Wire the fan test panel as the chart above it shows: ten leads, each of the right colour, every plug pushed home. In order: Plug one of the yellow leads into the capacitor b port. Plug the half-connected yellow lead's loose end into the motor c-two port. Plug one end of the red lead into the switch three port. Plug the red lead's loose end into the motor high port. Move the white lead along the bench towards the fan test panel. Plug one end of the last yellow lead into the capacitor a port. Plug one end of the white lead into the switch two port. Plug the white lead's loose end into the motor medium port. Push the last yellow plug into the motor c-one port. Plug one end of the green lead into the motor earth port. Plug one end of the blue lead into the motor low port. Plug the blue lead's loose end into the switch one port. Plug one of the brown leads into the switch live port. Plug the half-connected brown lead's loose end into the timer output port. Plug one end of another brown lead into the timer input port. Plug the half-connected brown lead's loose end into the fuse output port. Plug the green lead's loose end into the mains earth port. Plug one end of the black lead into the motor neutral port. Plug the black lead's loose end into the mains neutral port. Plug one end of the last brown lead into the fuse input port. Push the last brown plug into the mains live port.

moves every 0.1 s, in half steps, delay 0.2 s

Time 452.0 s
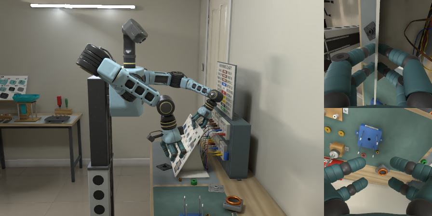C512 R520601515518598507465500594031t519476609i519524609m481524609r481476609e445507510 L558611666453588502588547511000t519504629i519492629m481491629r481503630e526545713

L543498505502500471500
L539500504501500475500i500531477m500535473r500465471
L535502504499500478500
L526504505500500483500
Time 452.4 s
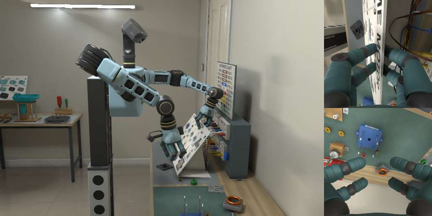C512 R520601514518598507465500594031t519476609i519524609m481524609r481476609e445507510 L565611666466594503594533511000t519505630i519493628m481492629r481504630e526543713

L520504503500500487500i500530478m500534474r500464470
Lt499477486i500529480m500534475
hold
hold
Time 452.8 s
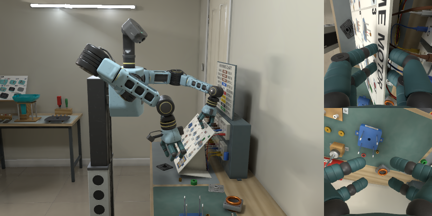C512 R520601514518598507465500594031t519476609i519524609m481524609r481476609e445507510 L569610666473596503596527511000t519506630i519493627m481492628r481505630e526543713

L499506504
L499506504501500498500t500477485m500533476r500463469
hold
hold
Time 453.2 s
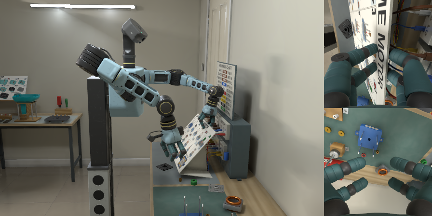C512 R520601514518598507465500594031t519476609i519524609m481524609r481476609e445507510 L569610666474596503596526511000t518506630i519493627m481492628r481505631e527543713

L496502505
L496500505
L498498506
L497498507t500476484i500528481m500533477r500462468
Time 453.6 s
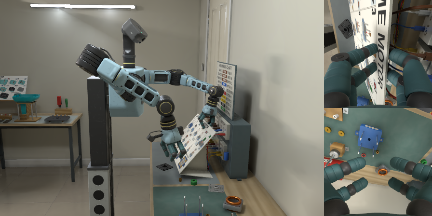C512 R520601514518598507465500594031t519476609i519524609m481524609r481476609e445507510 L569610666474596503596526511000t518506630i519493628m481492628r481505631e526542713

L497496507
L497494509
L497494509
L498492510
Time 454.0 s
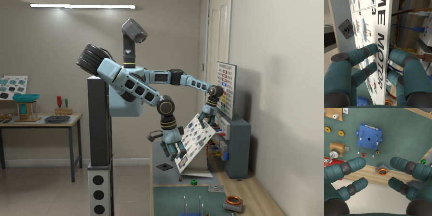C512 R520601514518598507465500594031t519476609i519524609m481524609r481476609e445507510 L569610667474596503596526512000t518506630i519493628m481492628r481505631e526542714

L497492507
L497494507
hold
hold
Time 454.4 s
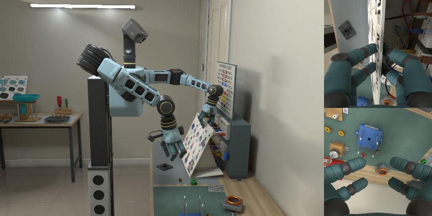C512 R520601515518598507465500594031t519476609i519524609m481524609r481476609e445507510 L569609668474597503596525511000t518505629i519493628m481491629r481504630e525542715

hold
hold
hold
hold
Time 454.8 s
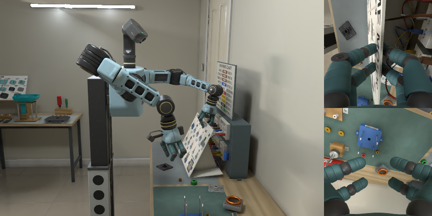C512 R520601515518598507465500594031t519476609i519524609m481524609r481476609e445507510 L569609668474597503596525511000t518505629i519493628m481491629r481504630e525542715

hold
hold
Lr500463467
hold
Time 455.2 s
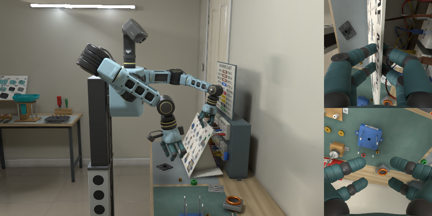C512 R520601515518598507465500594031t519476609i519524609m481524609r481476609e445507510 L569609668474597503596525511000t518505629i519493628m481491629r481504630e525542715

hold
hold
L497496501
L497496501500500504500
